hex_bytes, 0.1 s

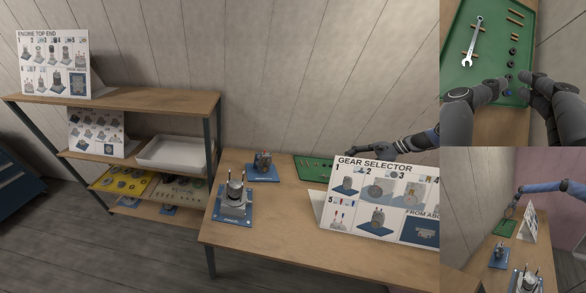R 704 558 580, -50 78 37, 10 -37 92, 15, tips 0 -19 176, 15 17 178, -15 18 178. Base. Camera 1452, 0 62 79, 100 1 0

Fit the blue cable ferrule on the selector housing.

7D97F68177FF7FC807E77800800800800800800800800800800800800
